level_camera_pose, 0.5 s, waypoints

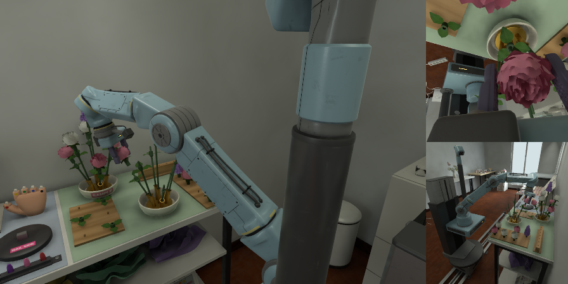R -308 346 771, 26 97 1, 22 -7 97, 51. Base. Camera 534, 0 35 94, 100 0 0
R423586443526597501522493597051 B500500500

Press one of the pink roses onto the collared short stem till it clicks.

R425591441527596501523492597042
